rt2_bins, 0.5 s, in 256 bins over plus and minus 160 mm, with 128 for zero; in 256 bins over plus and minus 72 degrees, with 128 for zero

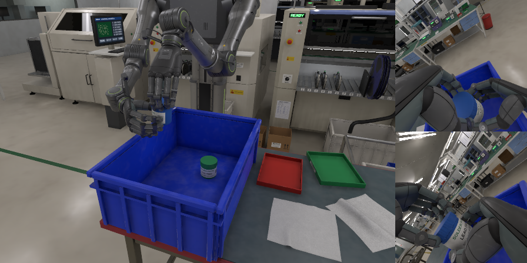R 823 163 1075, -13 99 -6, 99 13 -4, 54, tips 17 21 148, 25 92 149, 4 93 149, -15 85 145, -33 87 130. L 825 164 1127, -4 -5 -100, -98 -18 5, 57, tips 19 -19 148, 25 -94 149, 5 -95 150, -15 -86 145, -33 -105 130. Camera 1494 543 1402, -83 -32 -45, -36 93 0

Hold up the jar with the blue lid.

0 128 127 128 128 128 128 167 128 128 128 128 128 128 128 128 128 128 128 128 128 128 128 130 128 128 131 130 202 160 128 128 128 128 128 128 128 128 128 128 127 128 128 128 128
